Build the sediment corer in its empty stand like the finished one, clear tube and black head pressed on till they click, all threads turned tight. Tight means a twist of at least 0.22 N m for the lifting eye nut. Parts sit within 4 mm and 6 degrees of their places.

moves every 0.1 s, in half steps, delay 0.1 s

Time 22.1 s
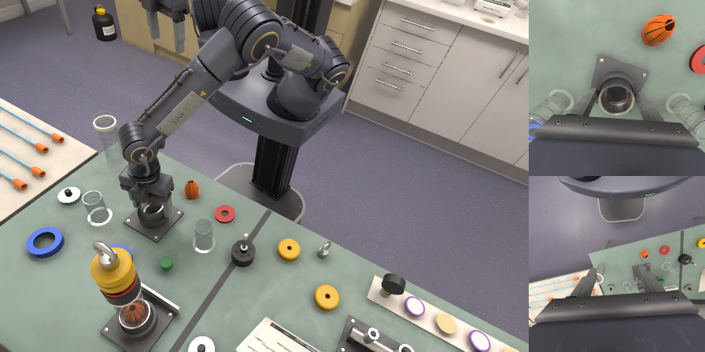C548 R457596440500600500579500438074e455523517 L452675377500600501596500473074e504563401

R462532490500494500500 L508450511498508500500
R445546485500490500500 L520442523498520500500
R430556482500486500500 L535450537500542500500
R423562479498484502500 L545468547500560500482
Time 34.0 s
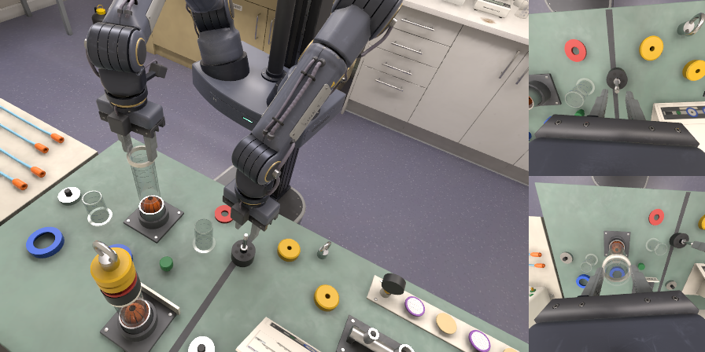C548 R452625377500600500593500464049e459550454 L511657353500600500579500439032e550544395

R498534502 L498560502
R501528504 L498556502
R501522504 L500542502
R500520502 L501526504498500500468
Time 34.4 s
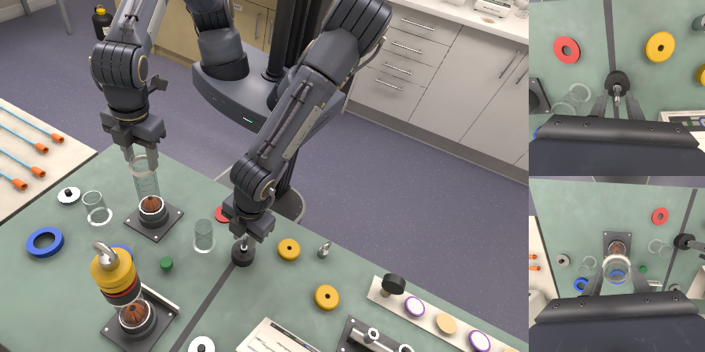C548 R452633377500600500593500463049e458552453 L511669353500600500579500439032e546550390

R499524504 L501512504
R499524504 L498504502
R499522504
R500522502500500502500
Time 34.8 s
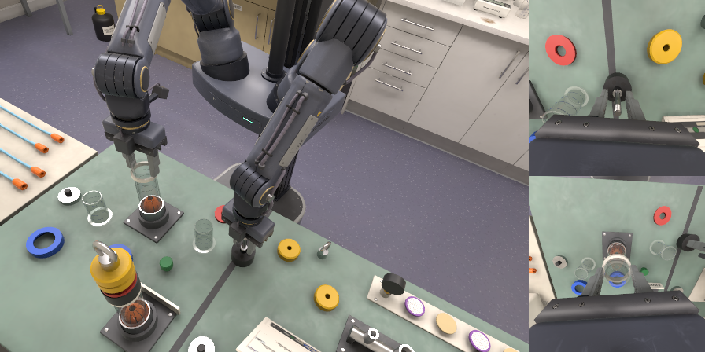C548 R452638377500600500593500463049e458554452 L511673353500600500579500439028e545552388

R500526502
R499532504
R499532504
R499530504
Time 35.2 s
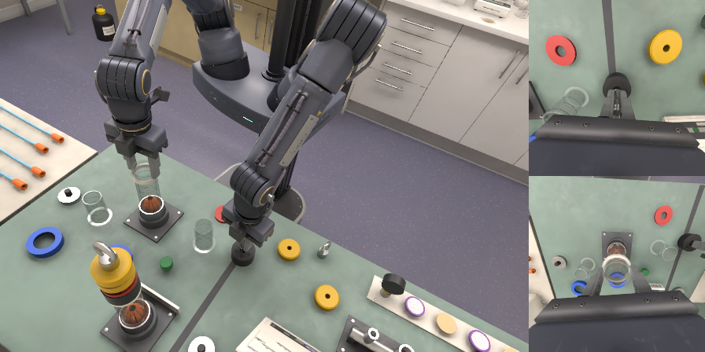C548 R452639377500600499593500463049e458554451 L511673353500600500579500439010e544552388

R499524504
R499516504
R501510504
R501504504 L500498502
hold
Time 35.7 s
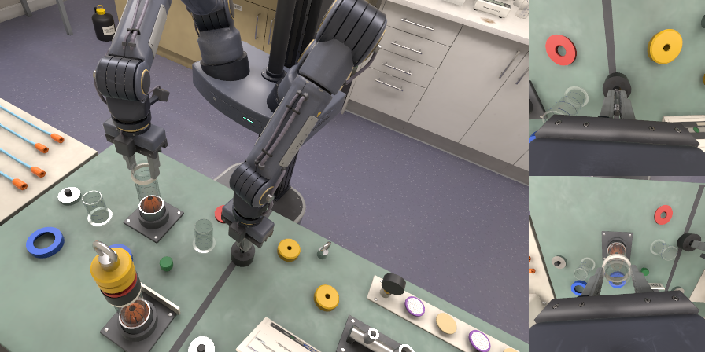C548 R452639376500600499593500463049e458554451 L511673353500600500579500439010e544553388

L500498502500500500500
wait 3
R500498502500500500500
hold
hold
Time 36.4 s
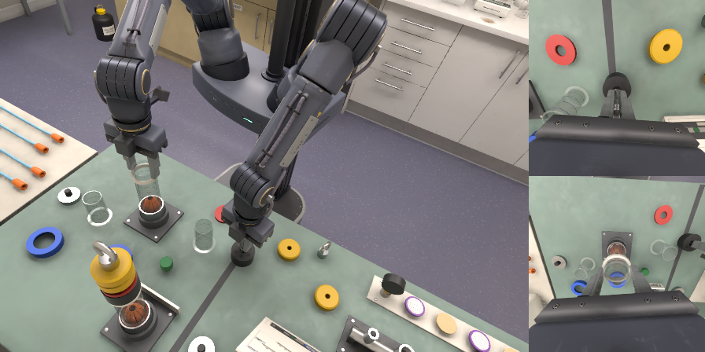C548 R452639376500600499593500463049e458554451 L511673353500600500579500439010e545552388

R501498504
hold
hold
hold
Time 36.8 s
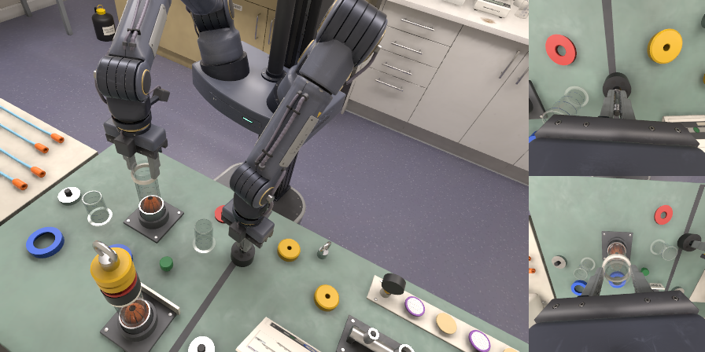C548 R452638376500600499593500463049e458554451 L511673353500600500579500439010e545552388

hold
R500498502500500500521
hold
hold
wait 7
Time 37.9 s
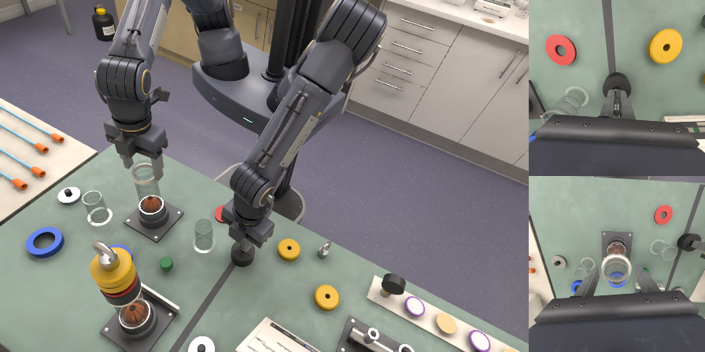C548 R452638376500600499593500463070e458554451 L511673353500600500579500439010e545552388

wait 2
R499488506 L501484504
R500478510 L501468504
R506468523500500500500 L497438505
R514472542 L495412505
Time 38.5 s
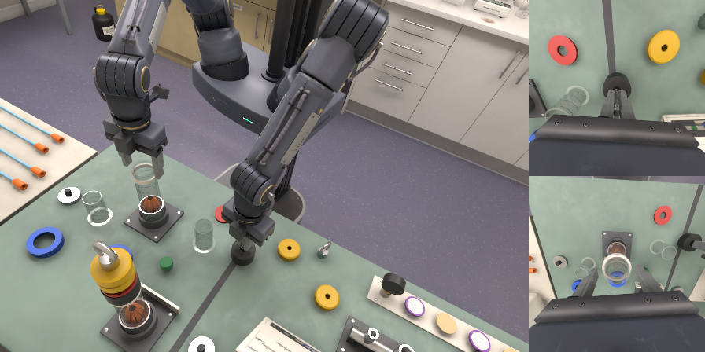C548 R452636377500600499593500463070e458553452 L511670353500600500579500439010e546551390

R520492568 L487394506
R525518587500500500506 L480390512
R531534596 L464394516
R532538602 L451398521
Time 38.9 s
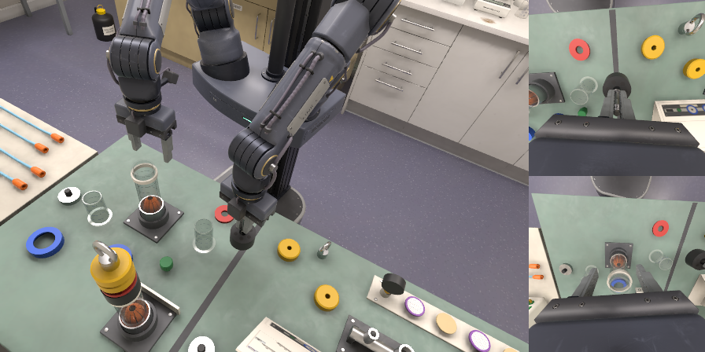C548 R456635389500600499593500463070e459543461 L509651354500600500579500439010e550541398

R532538604 L440408527
R533538606 L428416531
R534538604 L417430535
R534538602 L409440538
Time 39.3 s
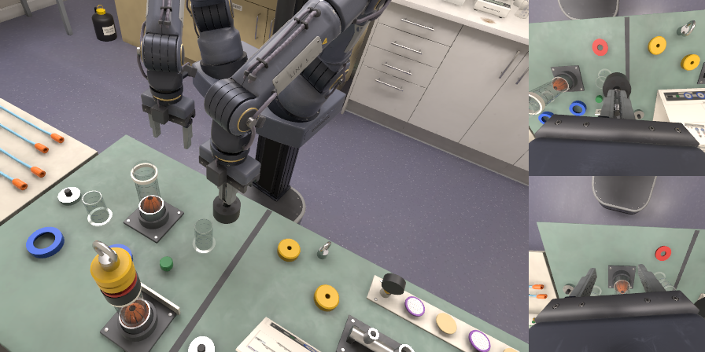C548 R463643409500600499593500463076e460535471 L497631359500600500579500439010e549536405

R527532587 L406452541
R523526573 L402458542
R517518552 L400462544
R510512533 L402464542
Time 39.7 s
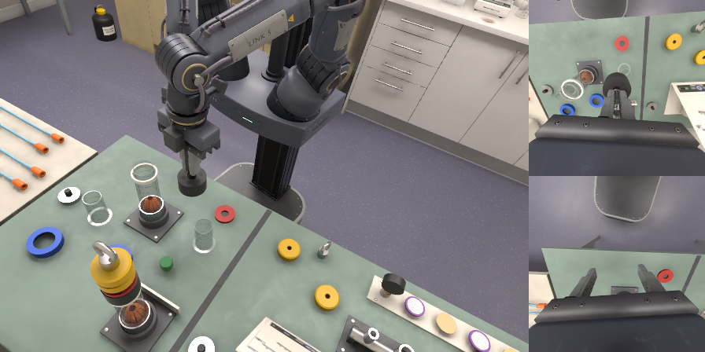C548 R469650427500600499593500463076e462531477 L478621367500600500579500439010e539536407

R505504515 L407466539
L415472537
L434496530
L457520520
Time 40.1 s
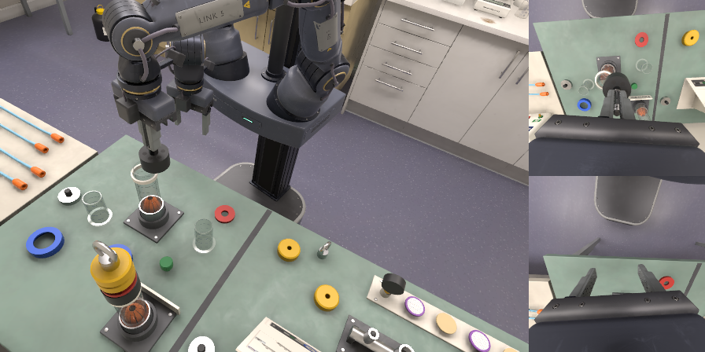C548 R470652431500600499593500463076e463530478 L458614374501600500579500439010e527539409

L479530510
L493524505
L500514502
hold
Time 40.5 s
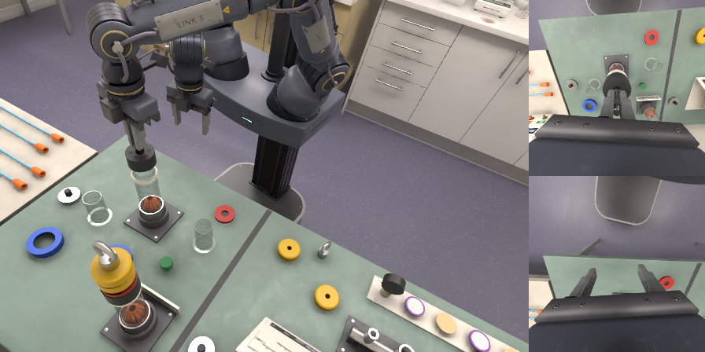C548 R470652431500600500593500463076e463530478 L452619377500600500579500439010e522542408

L502498502
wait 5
R502500500 L502498502
hold
hold
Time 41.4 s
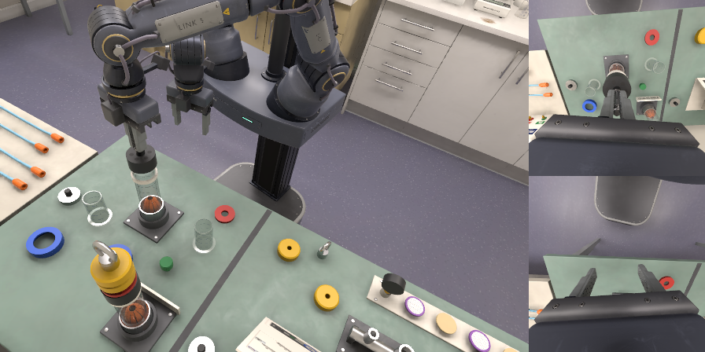C548 R470652431500600500593500463076e463530478 L452620377500600500579500439010e522542408

hold
L500504502
L500512500
L500518500
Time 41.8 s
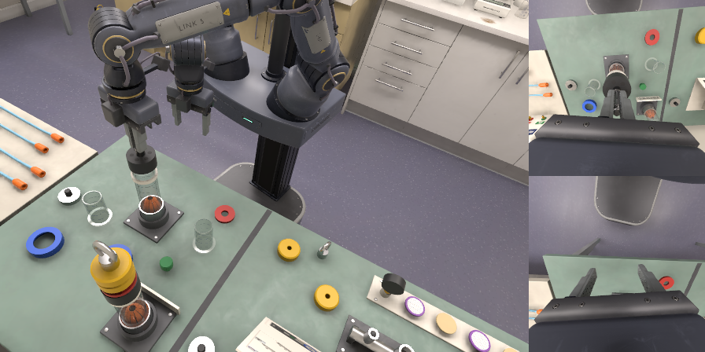C548 R470652431500600500593500463076e463531478 L452621377500600500579500439010e522542408

L502520502
L502520502
L502522502
L502528502500500500500
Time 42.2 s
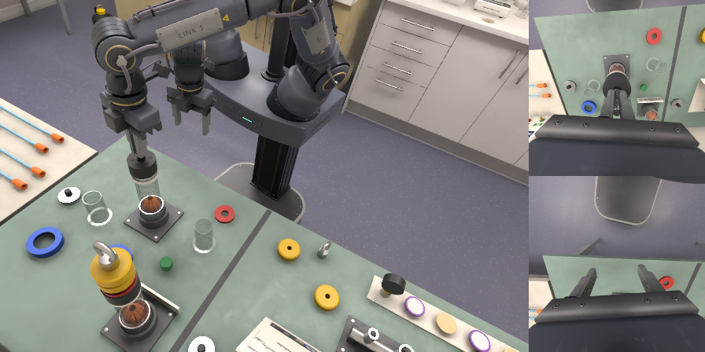C548 R470652431500600500593500463076e463530478 L452624377500600500579500439010e521543407

L502530502
L502532502
L502536502
L502530502
